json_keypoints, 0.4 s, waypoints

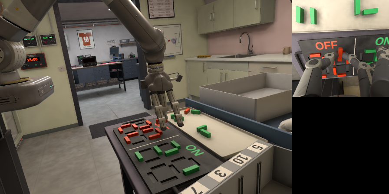R 581 -96 78, 1 -3 -100, 4 -100 3, 9, tips 0 -18 176, 30 110 168, 0 14 179, -30 109 169. Camera 398 -765 337, 19 95 -24, 97 -22 -11
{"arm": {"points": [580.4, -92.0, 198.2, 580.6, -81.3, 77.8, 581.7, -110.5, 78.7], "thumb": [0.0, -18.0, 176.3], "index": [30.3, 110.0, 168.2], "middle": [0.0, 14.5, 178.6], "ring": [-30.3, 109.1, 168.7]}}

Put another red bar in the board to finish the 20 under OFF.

{"arm": {"points": [494.2, -129.9, 193.0, 493.4, -124.5, 72.7, 496.1, -144.3, 73.5], "thumb": [0.0, -13.6, 174.3], "index": [30.3, 110.1, 167.5], "middle": [0.0, 7.8, 175.9], "ring": [-30.3, 110.1, 167.8]}}
